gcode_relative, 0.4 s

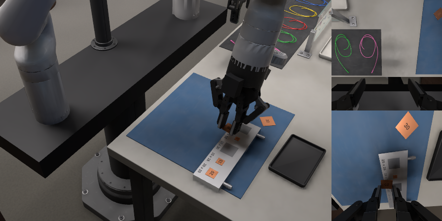R 507 -200 60, -4 -26 -97, 99 -13 0, 24. L 373 103 145, 0 0 -100, 0 -100 0, 85. Camera 711 -723 604, -42 59 -69, 82 58 0

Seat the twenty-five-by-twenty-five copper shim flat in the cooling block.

T1 G91 G1 X16.3 Y30.4 Z-15.4 A0.1 B-0.2 C8.0 S22.5
T2 G91 G1 X0.0 Y0.1 Z0.0
